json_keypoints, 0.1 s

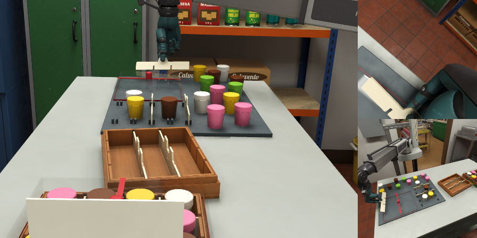R 726 -370 955, 0 61 -79, 0 -79 -61, 0, tips 16 39 121, 23 54 121, 5 51 123, -8 29 65, -17 31 57. Base. Camera 753 1011 1240, -6 -94 -33, -100 5 3
{"arm": {"points": [726.0, -443.8, 1049.8, 726.1, -362.4, 961.1, 726.0, -378.2, 948.8], "thumb": [16.0, 38.8, 120.9], "index": [23.2, 54.1, 121.0], "middle": [5.5, 51.3, 122.7], "ring": [-7.8, 28.7, 64.7], "little": [-17.0, 30.7, 57.1]}, "base": [0.0, 0.0, 0.000]}

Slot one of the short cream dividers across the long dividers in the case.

{"arm": {"points": [727.0, -439.2, 1057.7, 727.1, -357.7, 969.0, 727.0, -373.5, 956.8], "thumb": [17.3, 48.1, 117.1], "index": [22.9, 51.9, 120.5], "middle": [5.1, 44.4, 119.0], "ring": [-8.2, 28.9, 63.6], "little": [-16.1, 30.8, 57.5]}}
